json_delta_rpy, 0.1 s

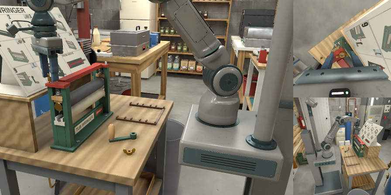R 587 257 260, 0 -1 -100, 87 -49 0, 54. Base. Camera 92 895 461, 25 -91 -34, -96 -27 2

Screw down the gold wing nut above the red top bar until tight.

{"arm": {"position": {"x": -0.4, "y": -2.7, "z": 0.8}}}
